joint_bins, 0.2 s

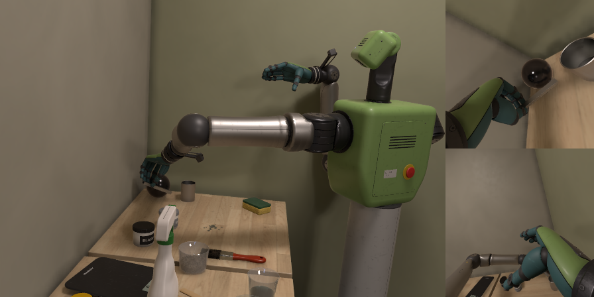R joints 53 -18 -18 119 58 -87 53, 353 155 492, -40 83 -40, 73 55 42, 96, tips 15 -12 123, 21 106 124, 4 106 125, -13 107 122, -28 104 102. L joints 92 77 -111 97 37 -43 45, 573 531 85, 12 37 -92, -99 -2 -14, 5, tips 17 -36 124, 21 -56 125, 4 -54 125, -12 -52 121, -28 -53 110. Camera -978 1068 607, 86 -46 -23, -45 -89 6

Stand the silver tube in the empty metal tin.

128 128 128 128 128 128 128 255 128 128 128 128 128 128 128 128 128 128 128 128 128 128 128 145 130 120 141 128 112 118 0 128 128 128 128 128 128 128 128 128 128 128 128 128 128 128
